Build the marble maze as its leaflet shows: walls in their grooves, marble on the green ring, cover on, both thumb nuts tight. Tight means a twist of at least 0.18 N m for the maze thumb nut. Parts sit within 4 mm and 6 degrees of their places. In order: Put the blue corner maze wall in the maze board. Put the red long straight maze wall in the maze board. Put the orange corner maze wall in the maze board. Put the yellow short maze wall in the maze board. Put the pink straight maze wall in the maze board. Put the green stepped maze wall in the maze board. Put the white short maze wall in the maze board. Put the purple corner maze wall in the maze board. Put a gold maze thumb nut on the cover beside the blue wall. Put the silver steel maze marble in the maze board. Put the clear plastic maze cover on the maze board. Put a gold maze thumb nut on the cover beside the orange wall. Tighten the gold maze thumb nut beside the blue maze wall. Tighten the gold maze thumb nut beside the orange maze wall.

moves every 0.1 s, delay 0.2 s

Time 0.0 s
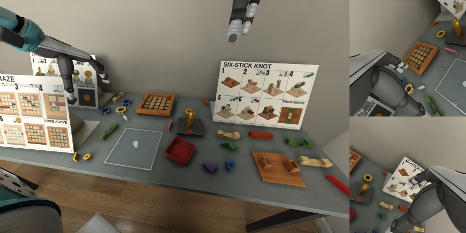C541 R522503310500600500545500589096t515488623i521606624m504606625e563493254 L430541331500600500455500411096t515512623i521394624m504394625e375546288 E527541

hold
R500496499 L500497499
R499489498e497491497 L499489499e500491500
R498480497501500500500e495483495 L499480498501500500500e500482499
R498474498e493480495 L499474498e499475497
R500475500e493481496 L500475499e498473496
R501479502e493482497 L501478502e498473495
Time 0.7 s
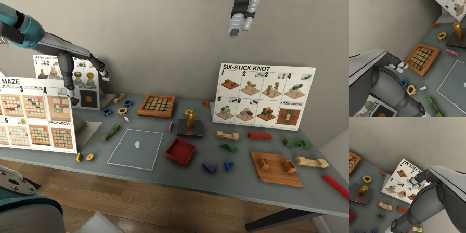C541 R523501311500600501545499589096t515488623i521606624m504606625e563494255 L431539333500600501455501411096t515512623i521394624m504394625e376546290 E527541

R501484502e496485498 L501483502e498478496
R501491502499500500500e500490500 L501491502499500500500e500488498
R501498502e501497501
Re501500500
hold
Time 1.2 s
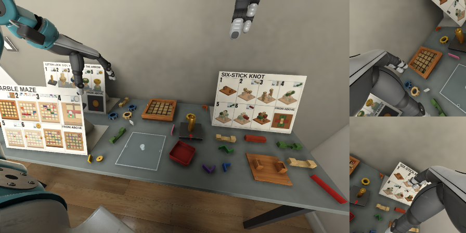C541 R526504316500600500545500589096t515488623i521606624m504606625e563497258 L434542338500600500455500411096t515512623i521394624m504394625e378545293 E527541

R501498500
hold
hold
Li499500500m500508500
Li497500500m500530494
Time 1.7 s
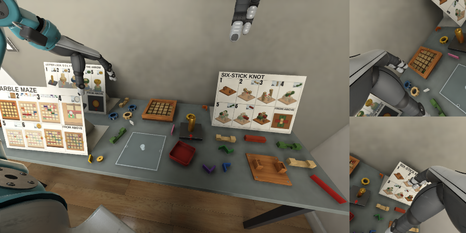C541 R526504316500600500545500589096t515488623i521606624m504606625e563496258 L433541338500600500455500411096t515512623i521394624m504394625e378545293 E527541

Li495500500m501553474
Li495500500m502552453
Lm501531457
hold
hold
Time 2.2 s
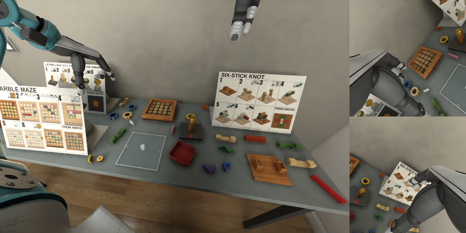C541 R526504316500600500545500589096t515488623i521606624m504606625e563496258 L433541338500600500455500411073t515512623i516395624m505452590e378545293 E527541

Lm500500497
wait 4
Rm500497500
Ri498500500m500480498
Ri496500500m500453483
Ri495500500m502444459
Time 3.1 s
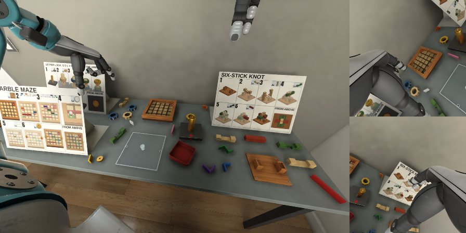C541 R526504316500600500545500589096t515488623i521606624m504604625e563496258 L433541338500600500455500411072t515512623i515395624m506456574e378545293 E527541

Rm502460454
Ri498500500m502484467
hold
Rm500499495
hold
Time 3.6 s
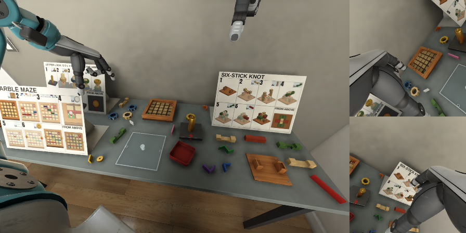C541 R526504316500600500545500589071t515488623i516604624m506544577e563496258 L433541338500600500455500411072t515512623i515395624m506456574e378545293 E527541

Rm500500499
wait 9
R503513499t500503501i499498501e512504499 Lt500497501i500508502
R507527498500499500500t500508501i499492501e525506496 Lt500492502i500514502
R511539497500497500500t500511501i500488501e534507493 Lt500489501i500516501
R512545497500494500500t500512500i500489500e537506489 Lt500489501i500512500
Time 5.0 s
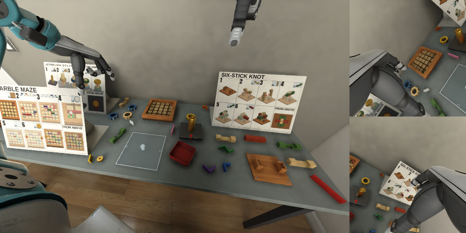C541 R527507316500600500545500589070t515489623i515604624m506544574e565497258 L434541338500600500455500411069t515511623i515399625m506456574e378545293 E527541

R512550496500493500500t500512500i500493499e537506486 Lt500490500i500510500
R513551496500493501500t500512500i500492499e534510488 Lt500490500i500512500
R514551496499493501500t500514500i500488500e530519494 Lt500490500i500512500
R514551496499493500500t500513500i500488500e529525496 Lt500490500i500511500
R514552496500493500500t500511500i500488500e526530498 Lt500491500i500512500
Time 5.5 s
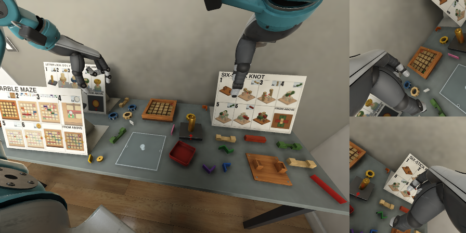C541 R533532314500600501535499594042t515508624i515587625m506544574e583501252 L433541338500600500455500411041t515494625i515420626m506456574e378545293 E527541

R513551496500493500500t500509500i500488500e526535498 Lt500491500i500512500
R513551496500493500500t500508500i500488500 Lt500491500i500506500
R514551496500493500500t500509500i500489500 Lt500490500i500505500
R513551496500492500500t500509500i500495500 Lt500488500
R513551496500492500500t500503500i500496500 Lt500497499i500505499
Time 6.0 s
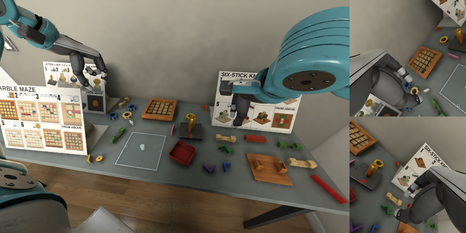C541 R540559312500600501523499597017t515523624i515568626m506544574e597516251 L433541338500600500455500411020t515481625i516435626m506456574e378544293 E527541

R514551496500493500500t500504500e517529488 Lt501489497i502512496m500500498
R514551496500493500500t500503499i500494499e515527487 Lt500496500i500501500m501500500
R513550496500493500500t500501500i500499500e513528487 Lt500493499i500504499
R512549496500494500500t500501500e511528488 Lt501489497i501508497m500500498
R510543497500494500500e509523489 Lt499501500i499497500m500500501
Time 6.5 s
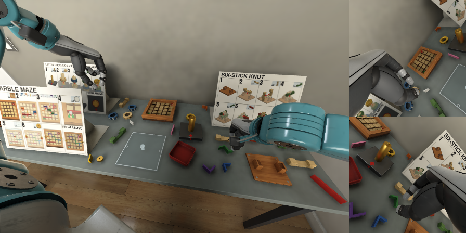C541 R547587310500600500509499600006t515531624i515561625m506544574e606533246 L433541338500600500455500411005t516469624i516442624m506456573e378545293 E527541

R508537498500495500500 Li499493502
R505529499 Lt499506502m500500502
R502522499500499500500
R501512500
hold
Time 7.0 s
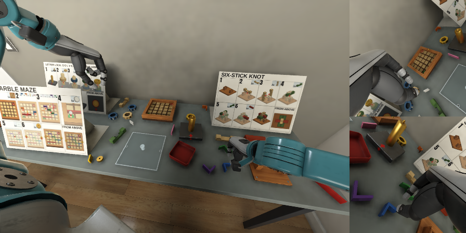C541 R551606308500600500501500600007t515531624i516562626m506544574e610545241 L433541338500600500455500411006t515468624i516439625m506456574e378544293 E527541

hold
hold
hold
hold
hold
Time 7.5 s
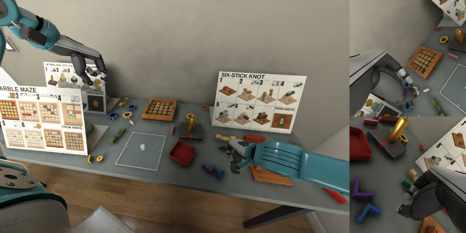C541 R551608309500600500501500600007t515531624i516562626m506544574e610547241 L433541338500600500455500411007t515469624i516438625m506456574e378544293 E527541

R491500492
R483500486500499500500
R483500486500494501500
R487500489500490501500
R488501489500492500500
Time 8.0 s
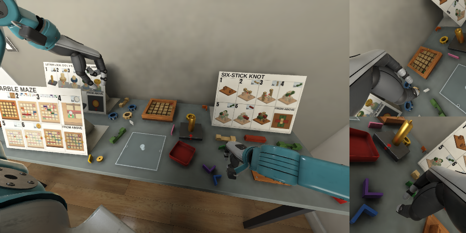C541 R547608305500600500499500600007t515531624i516562626m506544574e609548241 L433541338500600500455500411007t515469624i516438625m506456574e378544293 E527541

R488501489e498498503
R492500493
hold
hold
R500500500
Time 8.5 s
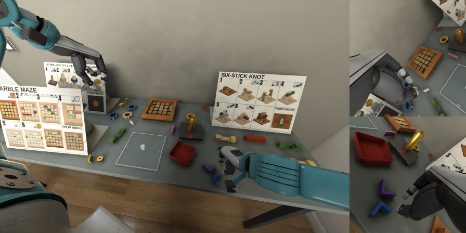C541 R542609300500600501490499600007t515531624i516562626m506544574e609548242 L434541338500600500455500411007t515469624i516438625m506456574e378545293 E527541

hold
R497500498
R493500494499501500500
R490501491499502500500
R491501491500503500500
R493500493
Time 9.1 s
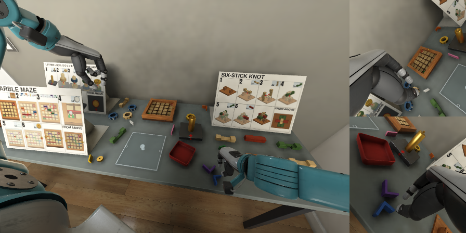C541 R540609299500600500492500600007t515531624i516562626m506544574e608548243 L433541338500600500455500411007t515469624i516438625m506456574e378545293 E527541

hold
hold
hold
R500507500
R500513500
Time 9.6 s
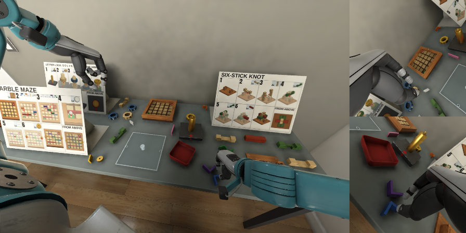C541 R538609296500600500494500600007t515531624i516562626m506544574e607549244 L433541338500600500455500411007t515469624i516438625m506456574e378545293 E527541

R500516500
R500515500
R500513500
R499511500
R500507500
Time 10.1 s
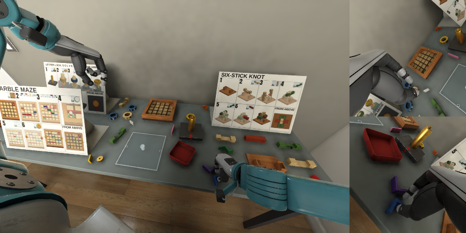C541 R538615296500600500494500600007t515531624i516562626m506544574e606553244 L433541338500600500455500411007t515469624i516438625m506456574e378545293 E527541

hold
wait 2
Rt500505500i501495500
hold
Rt500505500i501494500
Rt499505500i500494500
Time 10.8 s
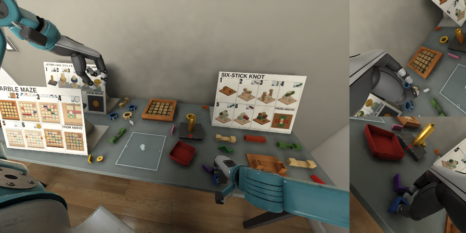C541 R538618296500600500494500600005t515532624i516561626m506544574e606555243 L433541338500600500455500411007t515469624i516438625m506456574e378545293 E527541

Ri500495500
Rt500501500
Rt501504499i501495498m500500499
Rt501504498m500500497
Rt501507498i501494498
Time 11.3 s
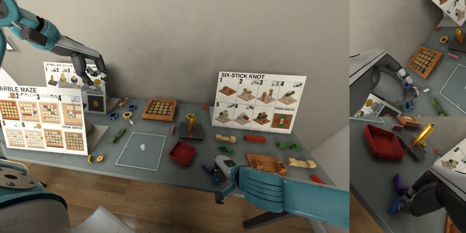C541 R538618296500600500494500600000t515537625i516555626m506544574e606555243 L433541338500600500455500411007t515469624i516438625m506456574e378545293 E527541

Rm500500497
R499493500m500500497
R500479500e501485503
R502467506500503500500e501477505
R506462515500508500500e498475508
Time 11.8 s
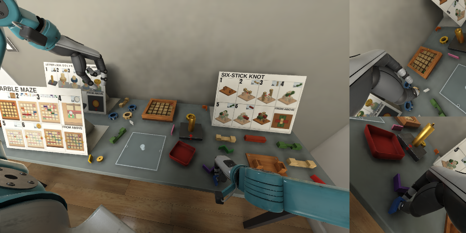C541 R538617296500600500494500600000t515538624i516555626m506544570e606555243 L433541338500600500455500411007t515469624i516438625m506456574e378545293 E527541

R511467528499511500500e495479510
R517479540499512500500e492486511
R520489547500513500500e489493513
R521494550501513500500e486496515
R521495550501513500500
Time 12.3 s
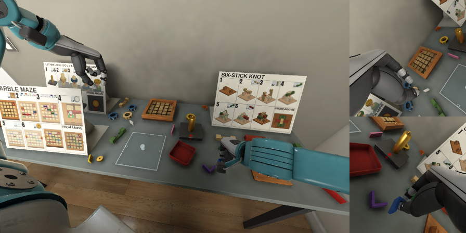C541 R541601305500600499505501600000t515538625i516555626m506544569e605544247 L433541338500600500455500411007t515469624i516438625m506456574e378544293 E527541

R521494550501513500500
R520495549500512499500
R520495549501512499500
R519496545501511500500e474498519
R517497539501510500500e474497517
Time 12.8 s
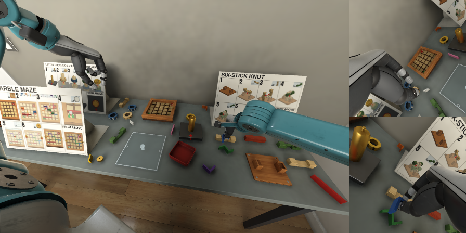C541 R552598331499600499529501596000t515538625i516555626m506544569e595543256 L433541338500600500455500411007t515469624i516438625m506456574e378544293 E527541

R514497532501507499500
R510498526501504499500
R507499517
hold
hold
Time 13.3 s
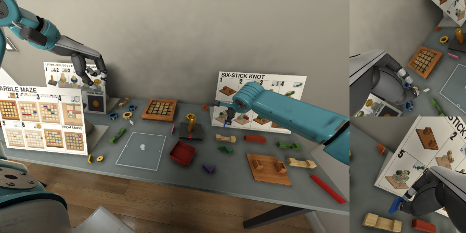C541 R561596353499600499545501589000t515538625i516555626m506544569e582543265 L433541338500600500455500411007t515469624i516438625m506456574e378545293 E527541

R500500500
hold
B500501501
B503506510
R500500500 B508517525
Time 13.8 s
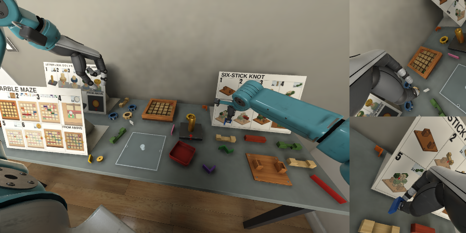C541 R562596355500600500545500589000t515538625i516555626m506544569e581543265 L433541338500600500455500411007t515469624i516438625m506456574e378545293 E527541

B514529542
B517538554
B519542562
B519543563
B518540558
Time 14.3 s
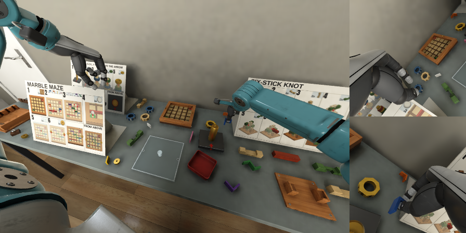C541 R562596355500600500545501589000t515538625i516555626m506544569e584543261 L433541338500600500455500411007t515469624i516438625m506456574e381545293 E527541

B515533548
B511523534
B505511517
hold
hold
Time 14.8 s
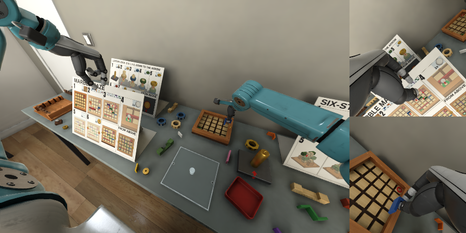C541 R562596354500600499545501589000t515538625i516555626m506544569e582543264 L434542338500600500455500411007t515469624i516438625m506456574e379545293 E527541

hold
hold
hold
hold
R501513500
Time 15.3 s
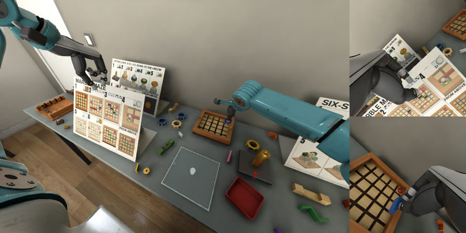C541 R562596355500600500545500589000t515538625i516555626m506544569e581543265 L434541338500600500455500411007t515469624i516438625m506456574e378545293 E527541

R501525501
R501528501
R501522500
R500513500501500500500
R500505500
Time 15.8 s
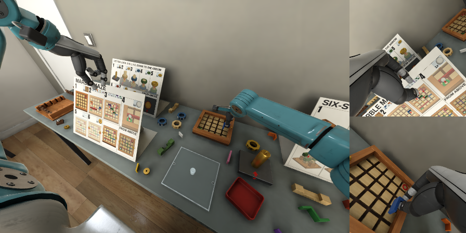C541 R562605355500600499545501589000t515538625i516555626m506544569e580547265 L433541338500600500455500411007t515469624i516438625m506456574e378545293 E527541

hold
hold
hold
R501501500502503499500
R501501499504505498500
R500502499504503499500
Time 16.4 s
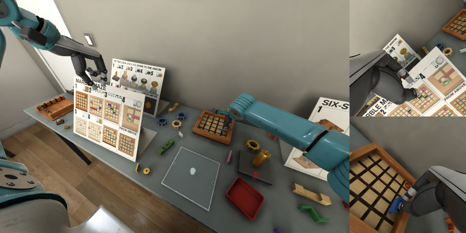C541 R562607355500600500545500589000t515538625i516555626m506544569e580549265 L433541338500600500455500411007t515469624i516438625m506456574e378545293 E527541

hold
R501503500
R501505500
R501506500
R500506500
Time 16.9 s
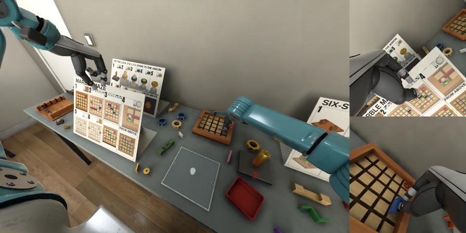C541 R563608355501600505549495587000t515538625i516555626m506544569e581550265 L433541338500600500455500411007t515469624i516438625m506456574e378545293 E527541

R500506500
R500506499
R500505499
R500504500
R500503500
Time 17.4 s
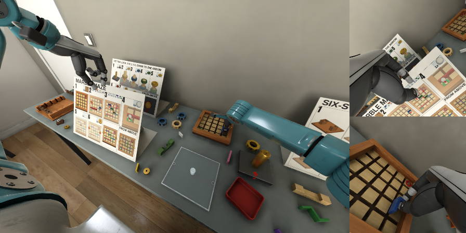C541 R563611355501600505549495587000t515538625i516555626m506544569e580552265 L433541338500600500455500411007t515469624i516438625m506456574e378545293 E527541

R500503500
R500503500
hold
R500502500
hold
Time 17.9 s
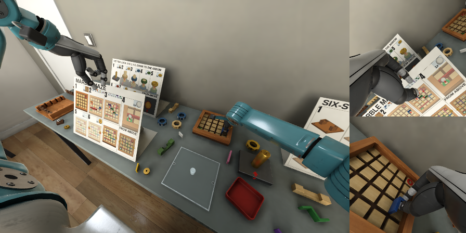C541 R563613355501600505549495587000t515538624i516555626m506544569e580553264 L433541338500600500455500411007t515469624i516438625m506456574e378545293 E527541

hold
R500497500
R500493500
Re501493501
R500497500
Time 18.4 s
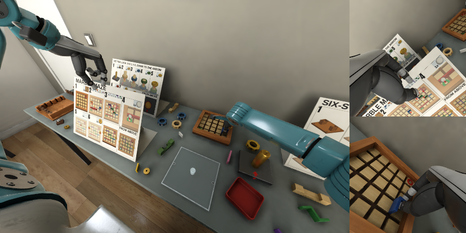C541 R563613355501600505549495587000t515538624i516555626m506544569e580553264 L433541338500600500455500411007t515469624i516438625m506456574e378545293 E527541

hold
hold
R499500500500501499500
R498500501500502498500
R499501501
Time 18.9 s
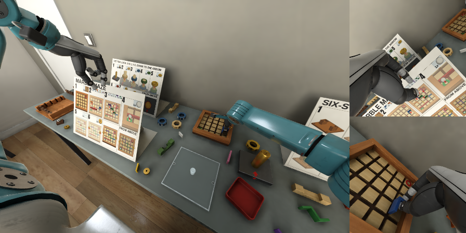C541 R563611355501600505549495587000t515538624i516555626m506544569e581551265 L433541338500600500455500411007t515469624i516438625m506456574e378545293 E527541

hold
R501502499
R501502499
R501503500
R500503500
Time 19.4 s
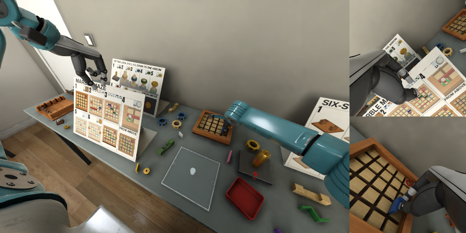C541 R563612355503600505550494586000t515538624i516555626m506544569e579551265 L433541338500600500455500411007t515469624i516438625m506456574e378545293 E527541

hold
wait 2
R500501500
R501503500
hold
R500501500
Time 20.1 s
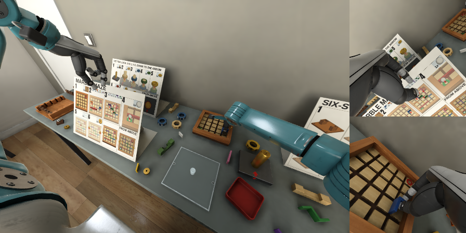C541 R563613355503600505550494586000t515538624i516555626m506544569e579552265 L433541338500600500455500411007t515469624i516438625m506456574e378545293 E527541

hold
hold
R500497500
R500493500
R500494500
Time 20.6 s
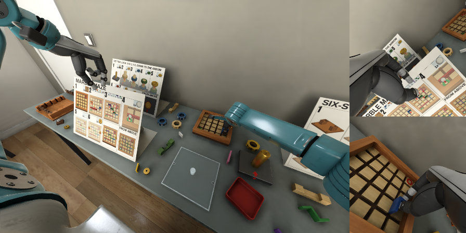C541 R563613355503600505550494586000t515538624i516555626m506544569e579552265 L433541338500600500455500411007t515469624i516438625m506456574e378545293 E527541

hold
hold
hold
R499500501501500499500
R498501501501500498500
R499502500
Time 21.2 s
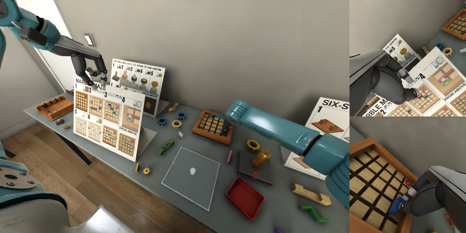C541 R563611355503600505550494586000t515538624i516555626m506544569e580551265 L433541338500600500455500411007t515469624i516438625m506456574e378545293 E527541

R501502499
R502503499
R501503500
R500502500
hold
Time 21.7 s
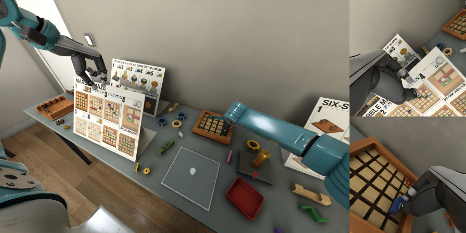C541 R563612355505600506550493586000t515538624i516555626m506544569e579552265 L433541338500600500455500411007t515469624i516438625m506456574e378545293 E527541

hold
hold
R500501500
R500503500
hold
hold
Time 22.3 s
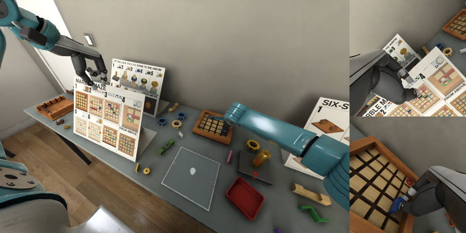C541 R563613355505600506550493586000t515538624i516555626m506544569e579552265 L433541338500600500455500411007t515469624i516438625m506456574e378545293 E527541

hold
E492500
E469500
E436500
E405499
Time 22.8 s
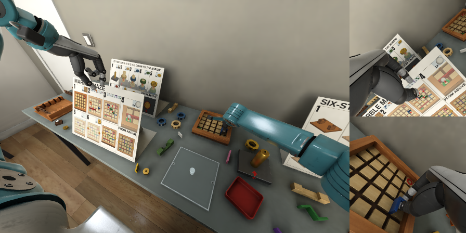C541 R561613356505600506549493587000t515538624i516555626m506544569e578552267 L431541337500600500456500410007t515469624i516438625m506456574e377545291 E526541

E386499
E385499
E402499
E434500
hold
